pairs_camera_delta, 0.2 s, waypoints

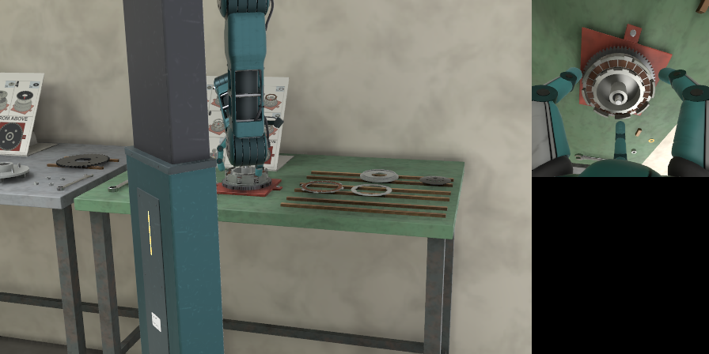R -52 -31 1988, 3 97 26, -54 23 -81, 123, tips 0 -70 153, 60 35 152, -60 35 152. Base. Camera 1404, -3 -96 -26

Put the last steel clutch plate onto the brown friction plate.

position x=+0 y=+0 z=+0 grip=+25 thumb thumb_x=+0 thumb_y=-13 thumb_z=+0 index index_x=+10 index_y=+6 index_z=+1 middle middle_x=-13 middle_y=+8 middle_z=+0 | base forward=+0 left=+0 turn_left=+0.0
